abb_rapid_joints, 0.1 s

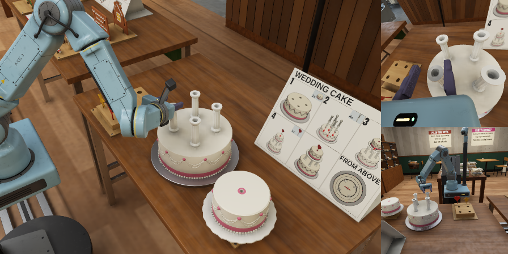R joints 17 39 -37 116 81 97 8, 562 -254 226, 90 32 -30, 34 -94 0, 50. Torso joints 452. Camera 114 -970 854, 43 63 -65, 82 -57 -1
MoveAbsJ [16.7,38.9,-36.8,115.5,81.3,97.4,8.3], vmax, fine, tool0;
g_MoveTo 50.2;
Set_torso [452.2];

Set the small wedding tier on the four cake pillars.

MoveAbsJ [15.0,35.5,-41.0,112.8,77.2,92.9,20.0], vmax, fine, tool0;
